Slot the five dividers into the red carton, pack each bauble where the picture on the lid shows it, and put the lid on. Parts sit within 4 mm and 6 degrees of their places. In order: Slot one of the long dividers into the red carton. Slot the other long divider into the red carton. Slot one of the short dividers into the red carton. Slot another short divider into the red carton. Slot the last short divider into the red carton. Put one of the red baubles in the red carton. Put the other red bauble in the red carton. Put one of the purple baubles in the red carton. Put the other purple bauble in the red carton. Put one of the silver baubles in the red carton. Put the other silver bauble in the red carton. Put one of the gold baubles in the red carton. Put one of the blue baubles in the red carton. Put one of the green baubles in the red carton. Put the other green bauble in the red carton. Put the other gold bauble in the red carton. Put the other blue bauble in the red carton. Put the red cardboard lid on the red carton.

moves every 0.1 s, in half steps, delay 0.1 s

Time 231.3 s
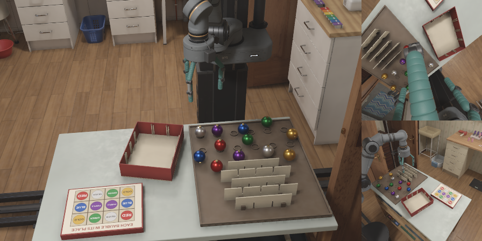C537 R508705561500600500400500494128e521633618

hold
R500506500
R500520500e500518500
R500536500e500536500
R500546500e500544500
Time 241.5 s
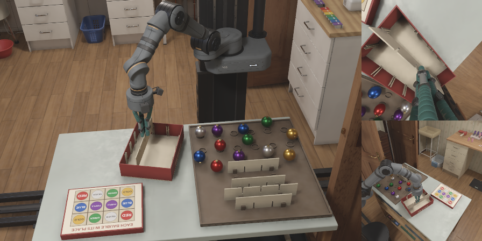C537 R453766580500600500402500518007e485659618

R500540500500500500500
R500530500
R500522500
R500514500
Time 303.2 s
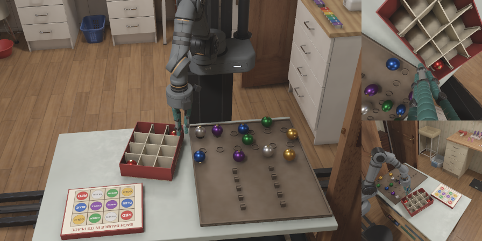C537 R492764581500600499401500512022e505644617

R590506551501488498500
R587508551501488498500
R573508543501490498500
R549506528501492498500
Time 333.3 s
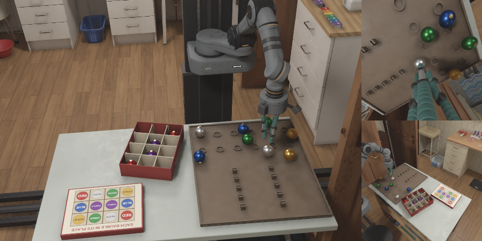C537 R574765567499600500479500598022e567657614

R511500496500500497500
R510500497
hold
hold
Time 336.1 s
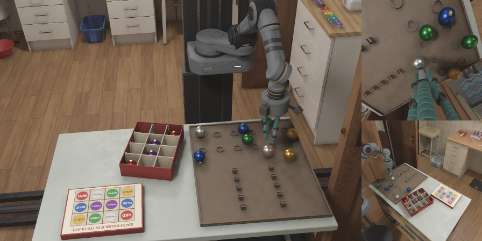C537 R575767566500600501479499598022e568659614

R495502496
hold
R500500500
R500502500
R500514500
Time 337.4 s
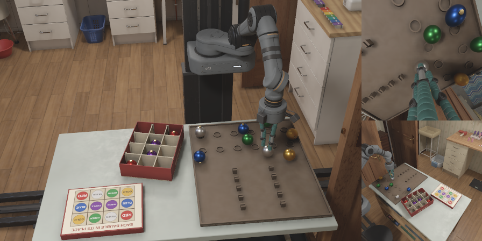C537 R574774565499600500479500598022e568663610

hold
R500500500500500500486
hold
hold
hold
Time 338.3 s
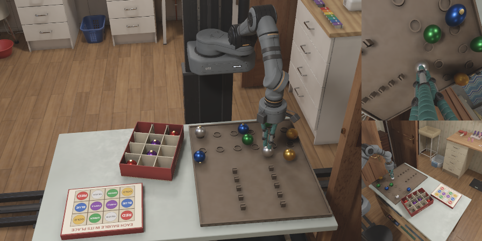C537 R574774565499600500479499598009e568663610

R490438500
R472426501500500497500
R446434502
R419454501
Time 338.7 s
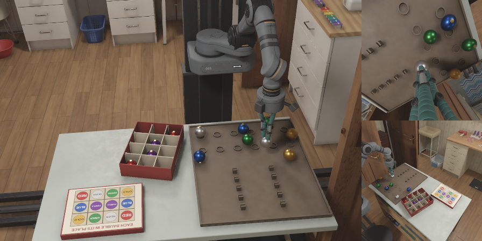C537 R570760565500600499479501598009e565656615

R400472499
R394480500
R393488502
R395494503
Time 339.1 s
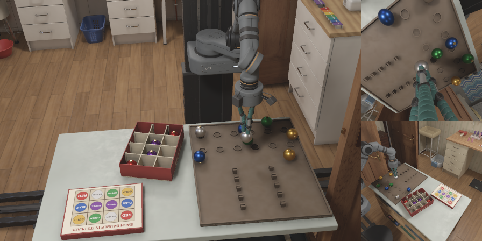C537 R549754566501600500479500598009e553651617

R393500502
R393502502
R393504502
R394502500
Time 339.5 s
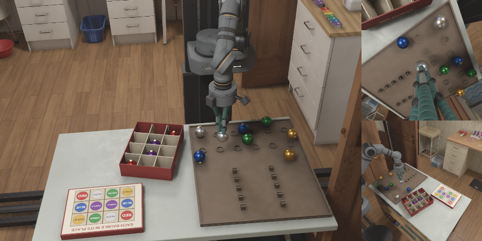C537 R526754566501600500479500598009e541650615

R394502500
R393502502
R393502502
R393502502499500502500
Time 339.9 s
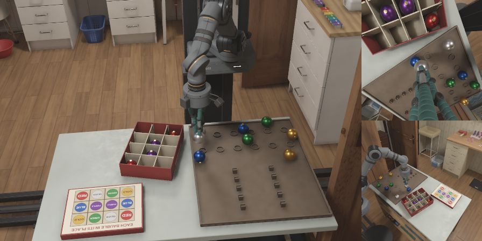C537 R503754567501600500479500598009e527651613

R394502500
R394502500
R393504502
R393504502
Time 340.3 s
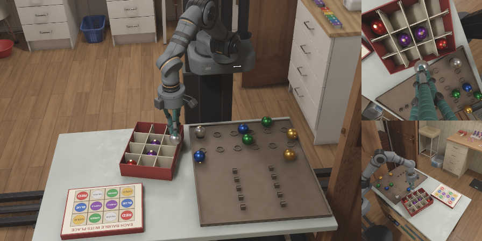C537 R477755567501600500479500598009e508655610

R396502501
R399502501e433532492
R406502501
R418502503
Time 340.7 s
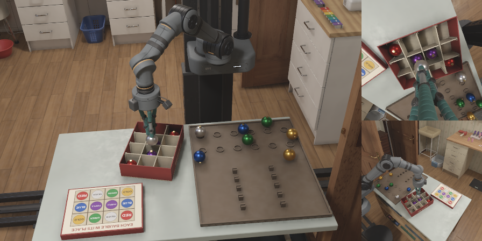C537 R458755568501600500479500598009e497659608

R432502501
R444502500
R463500499
hold
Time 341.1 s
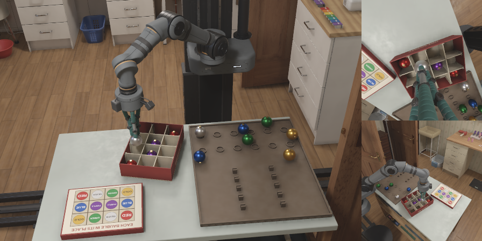C537 R444756568501600500479500598009e485664607

R497498500
hold
R500500500
R501512498
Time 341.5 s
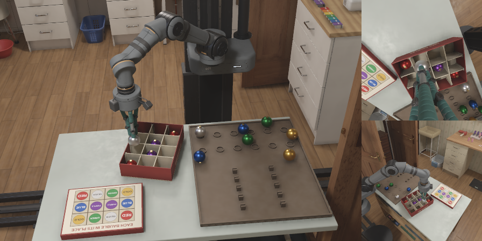C537 R443756568500600500479500598009e484665607

R501532498
R501550498
R498558499
R498556499
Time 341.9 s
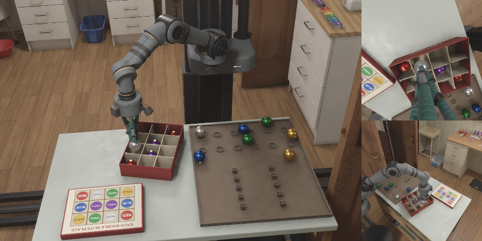C537 R443763568500600500479500598009e483668606

R500548500500500500500
R500536500
R500526500
R500516500
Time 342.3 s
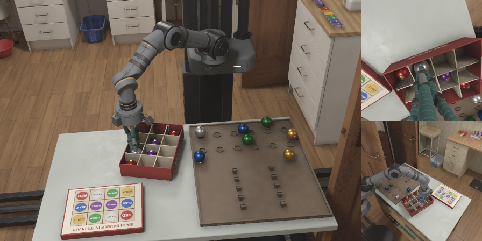C537 R443773568501600500479500598009e481673604

hold
hold
hold
R500500500500500500513
hold
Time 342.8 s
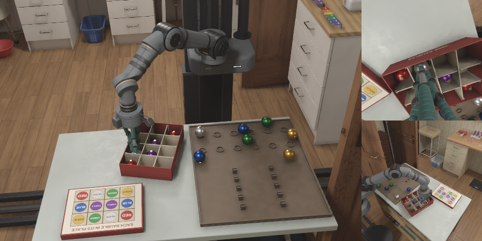C537 R443774568500600500479500598009e481674604

hold
hold
hold
hold
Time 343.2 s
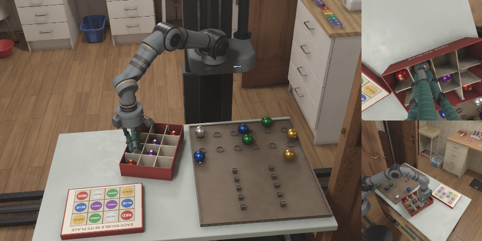C537 R443774568500600500479500598022e481674604

R502486501
R502458501
R522446511
R552454527
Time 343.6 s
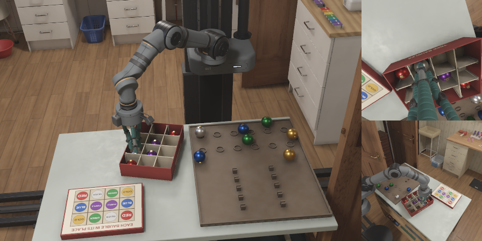C537 R443770568500600500479500598022e482672605

R581470539
R597484544
R602496548
R602500550
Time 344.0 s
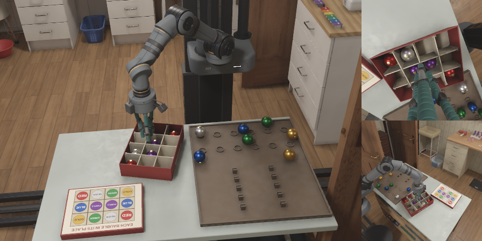C537 R458763575500600499479501598022e495660611

R602502550
R602504550
R601506549
R599508548
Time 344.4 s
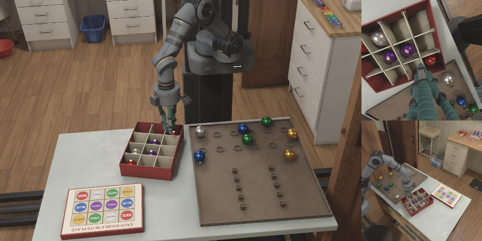C537 R480764586500600499479501598022e512652619

R592510545
R583510540
R567510534
R555508527
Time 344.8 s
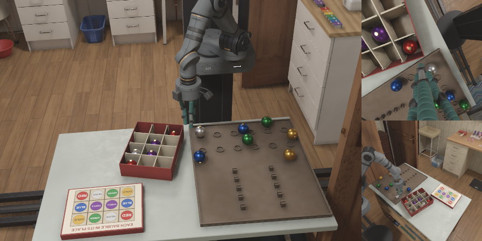C537 R500766595500600499479501598022e525647625

R537506518
hold
R502502501
hold
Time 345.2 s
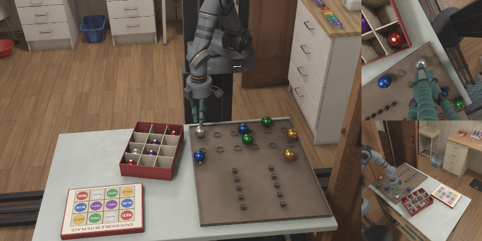C537 R509767599500600500479500598022e530646628

hold
R501514498
R501528498
R500530500
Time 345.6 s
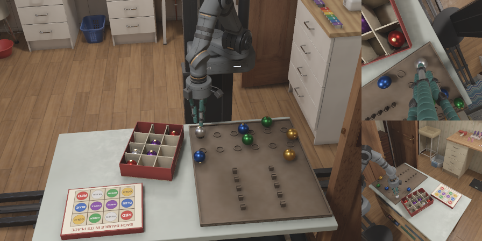C537 R509769599500600500479500598022e528648626

R500522500
R500512500e500512497
R500504500
hold
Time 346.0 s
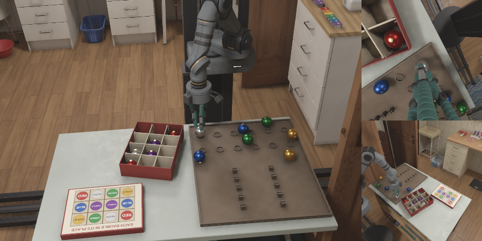C537 R508773599501600500479500598022e527650624

hold
R500500500500500500486
hold
hold
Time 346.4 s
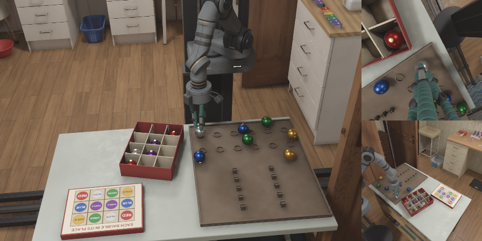C537 R509773599501600500479500598021e528650624

hold
hold
hold
R500496500
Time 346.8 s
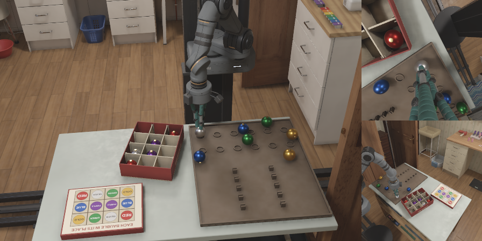C537 R509773599501600500479500598009e528650625

R500476500
R497452498
R486436489
R469434479
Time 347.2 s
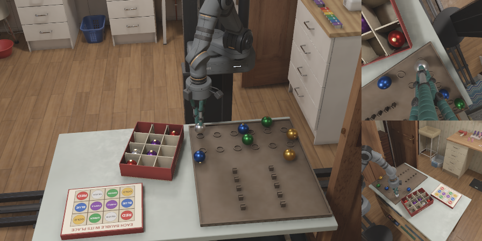C537 R508766599500600500479500598009e529647627

R443452462
R426474449
R420488444
R423492446
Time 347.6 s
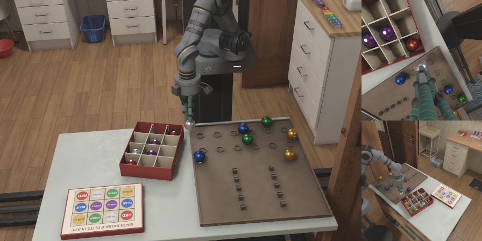C537 R496757590501600500479500598009e526645627

R432494454
R443496459
R453498466
R462498474
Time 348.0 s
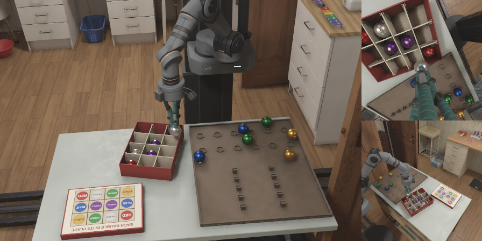C537 R482756580501600501479500598009e515650619

R478498486
hold
hold
hold
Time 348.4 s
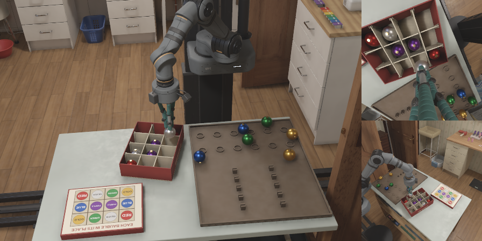C537 R478756578501600500479500598009e511652616

R501522498
R502544497499500502500
R501556498
R500556500
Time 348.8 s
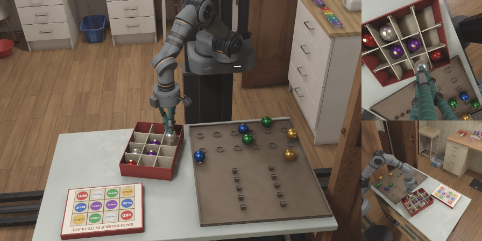C537 R478762578500600500479500598009e510654615

R500550500500500500500
R500542500
R500532500
R502522501
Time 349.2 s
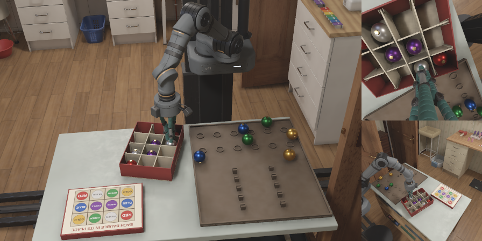C537 R478772578500600500479500598009e507659611

R500510500
hold
hold
hold
R502500501500500500513
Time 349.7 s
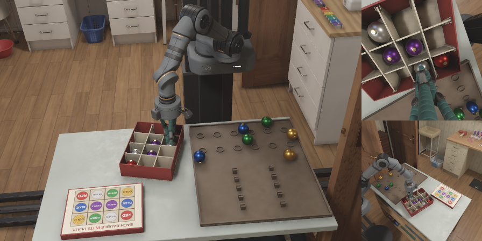C537 R478774577500600500479500598009e507660610

hold
hold
hold
hold
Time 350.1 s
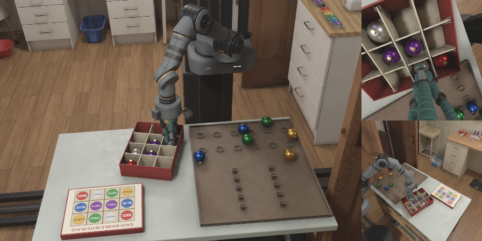C537 R478774578500600500479500598022e507660610

hold
R500486500
R500460500
R521448496
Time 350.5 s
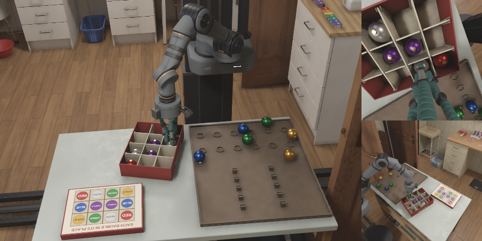C537 R478772578500600500479500598022e507660611

R554454491
R588470487
R603486483
R609494482
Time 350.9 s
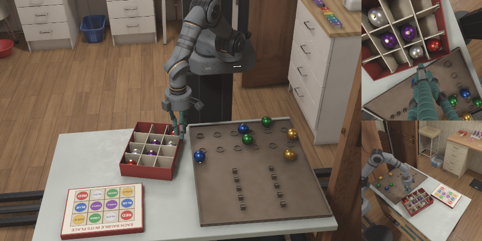C537 R492763575500600500479500598022e516654614

R609498482
R609500482
R609502482
R608502484
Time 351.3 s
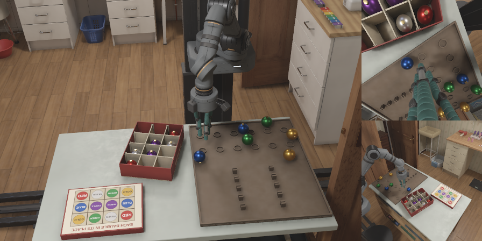C537 R518763571500600500479500598022e535652614

R608502484
R609502482
R607502481e562514497
R607502481e563516500
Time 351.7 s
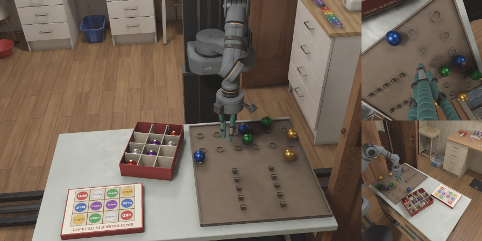C537 R538764568500600500479500598022e545653613

R608502484
R609502482
R609502482
R606504483
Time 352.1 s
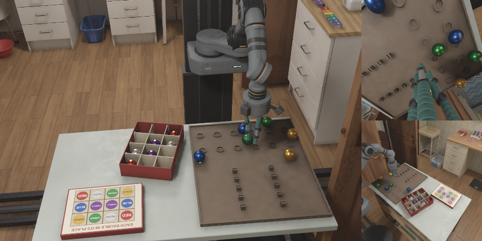C537 R562764564500600500479500598022e558657613

R605508484
R597510485
R585510487
R570510488
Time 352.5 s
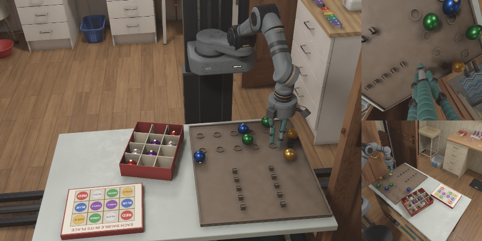C537 R583766560499600500479500598022e570662610

R556508490
R538506493
R518502496
R504500498
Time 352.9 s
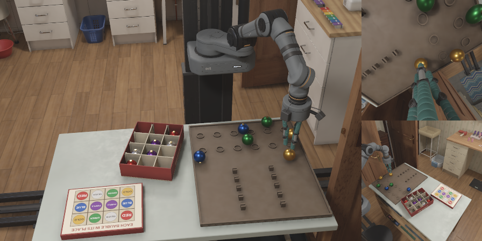C537 R594767559500600500479500598022e577667609

hold
hold
R498516499
R497530500
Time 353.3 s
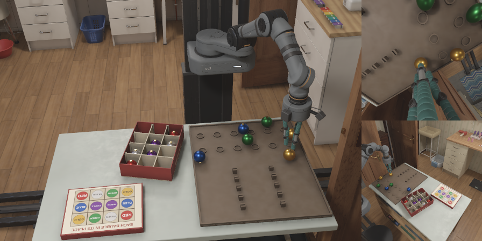C537 R594768558500600500479500598022e577668608

R497532500
R500526500
R500514500
hold
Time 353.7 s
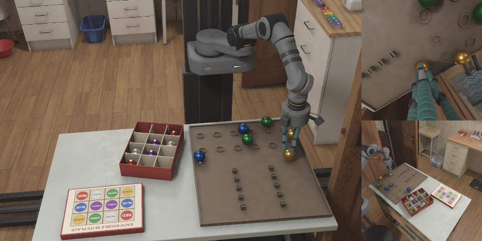C537 R594774559500600500479500598022e578670607

hold
hold
R500500500501500498486
hold
R500500500500500500500
